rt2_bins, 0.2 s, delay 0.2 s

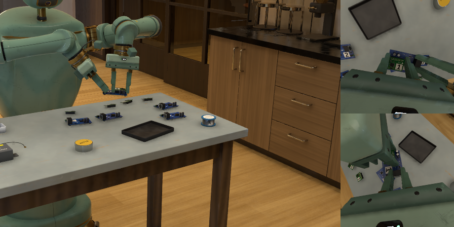R 600 37 133, 27 57 -78, 92 -39 2, 20. L 618 89 125, 14 -17 -98, -40 -91 10, 39. Camera 2088 -771 594, -77 56 -31, 58 81 3

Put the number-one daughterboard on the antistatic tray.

0 128 128 128 128 128 128 234 129 128 129 122 130 128 192
